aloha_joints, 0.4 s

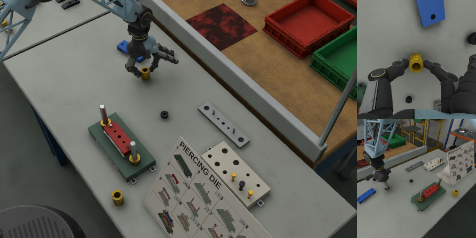R joints -20 54 2 87 -6 37 23, 768 272 897, 4 -1 -100, 100 5 4, 33, tips 0 -30 176, 30 124 157, 0 26 178, -30 125 157. Torso joints 607. Base. Camera 389 -820 2118, 26 54 -80, 90 -43 0
[-0.348, 0.939, 0.041, 1.527, -0.099, 0.650, 0.404, 0.22, 0.000, -0.030, 0.176, 0.030, 0.124, 0.157, 0.000, 0.026, 0.178, -0.030, 0.125, 0.157, 0.607, 0.000, 0.000, 0.000]

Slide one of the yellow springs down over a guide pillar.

[-0.348, 0.938, 0.041, 1.527, -0.099, 0.650, 0.404, 0.10, 0.000, -0.010, 0.169, 0.030, 0.116, 0.164, 0.000, -0.002, 0.166, -0.030, 0.116, 0.164, 0.607, 0.000, 0.000, 0.000]
